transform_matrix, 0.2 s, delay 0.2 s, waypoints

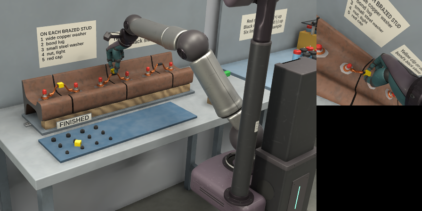R 682 124 954, 0 0 -100, 100 1 0, 5, tips 15 33 125, 15 62 126, 7 45 65, -10 41 58, -22 41 52. Base. Camera -711 1003 1539, 71 -57 -41, -61 -79 4
matrix: -0.012 1.000 0.004 0.682 1.000 0.012 0.003 0.124 0.003 0.004 -1.000 0.954; gripper: 0.005; thumb: 0.015 0.033 0.125; index: 0.015 0.062 0.126; middle: 0.007 0.045 0.065; ring: -0.010 0.041 0.058; little: -0.022 0.041 0.052
base: 0.000 0.000 0.000

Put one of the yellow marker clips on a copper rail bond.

matrix: -0.005 1.000 -0.005 0.682 1.000 0.005 -0.001 0.124 -0.001 -0.005 -1.000 0.943; gripper: 0.000; thumb: 0.016 0.040 0.122; index: 0.016 0.054 0.124; ring: -0.010 0.040 0.059; little: -0.021 0.041 0.052
base: -0.001 0.000 0.000
